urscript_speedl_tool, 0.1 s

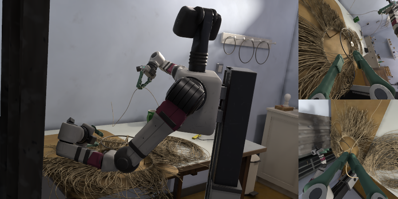R -24 269 1722, -39 76 -51, 66 62 42, 0. L -173 432 1243, 35 36 86, 36 -90 23, 28. Camera 1355, 2 19 98, 99 -11 0

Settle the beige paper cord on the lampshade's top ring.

speedl(in_tool([0.000, 0.000, 0.000, 0.00, 0.00, 0.00]), a=5) # right
rq_move(255) # right
speedl(in_tool([0.000, 0.000, 0.000, 0.00, 0.00, 0.00]), a=5) # left
rq_move(184) # left
